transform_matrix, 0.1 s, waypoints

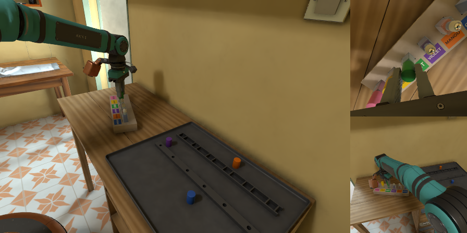R 707 201 876, -1 0 -100, -84 -54 1, 23. Camera 289 -605 1278, 60 61 -51, 73 -68 5
matrix: 0.539 -0.842 -0.006 0.707 -0.842 -0.539 -0.004 0.201 0.000 0.007 -1.000 0.876; gripper: 0.023

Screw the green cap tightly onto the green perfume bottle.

matrix: -0.268 -0.964 0.001 0.707 -0.964 0.268 -0.002 0.200 0.002 -0.001 -1.000 0.876; gripper: 0.018
